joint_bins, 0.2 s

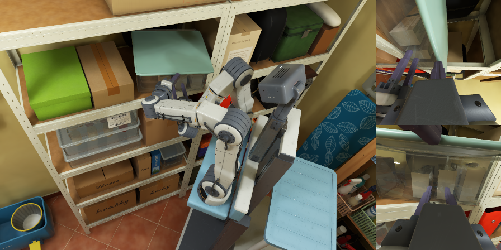R joints -54 15 132 -70 102 149, 584 -146 1460, 51 -86 0, -86 -51 0, 33. L joints -9 -1 117 82 78 -23, 578 -98 1563, -2 -98 -21, 0 -21 98, 0. Torso joints 976. Camera 337 714 2330, 12 -61 -79, -93 -34 12

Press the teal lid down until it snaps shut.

128 128 128 128 128 128 105 121 134 121 131 122 130 0 128
